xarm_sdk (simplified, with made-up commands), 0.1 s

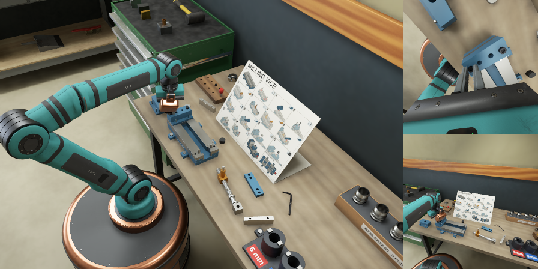R 297 58 919, 0 0 -100, 93 -36 0, 12. Camera -142 -941 1842, 36 62 -70, 87 -50 1
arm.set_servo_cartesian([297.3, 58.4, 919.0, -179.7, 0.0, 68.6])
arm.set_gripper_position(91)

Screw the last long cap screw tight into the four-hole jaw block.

arm.set_servo_cartesian([297.4, 58.2, 919.5, -179.7, 0.0, 68.6])
arm.set_gripper_position(176)
